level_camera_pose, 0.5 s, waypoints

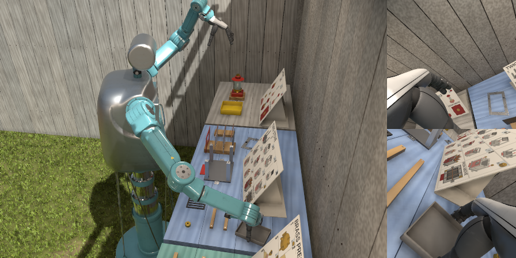R 216 1054 968, 0 100 -1, 52 0 85, 84, tips 15 -1 125, 23 100 126, 6 97 125. L 124 450 1675, 0 100 0, -99 0 -14, 96, tips 15 12 123, 21 -106 124, 4 -106 125. Base. Camera 1073, -2 50 87, 100 3 0
R554764492500600499552500585084t500500500i500500500m500500500 L531612669500600500401500486096t500500500i500500500m500500500 B500500500

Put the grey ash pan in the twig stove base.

R554755492501600500552500586069t500516501i499494502m500489500
